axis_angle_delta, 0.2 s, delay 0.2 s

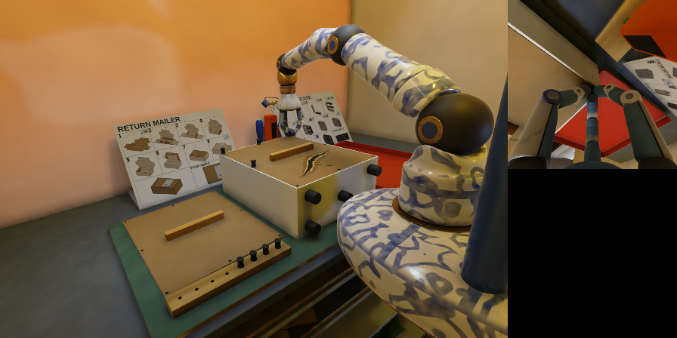R 661 -170 168, 0 -1 -100, 14 -99 1, 7, tips 0 -11 145, 10 6 145, -11 6 145. Base. Camera -130 567 434, 76 -54 -35, -60 -80 -7

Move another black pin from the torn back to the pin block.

position: 0.0 0.0 0.3; rotation: 0.00 0.00 1.00 9.6; gripper: 0.0; thumb: 0.0 1.0 -0.6; index: -1.5 -0.9 -0.9; middle: 1.6 -0.9 -0.9
base: 0.0 0.0 0.0
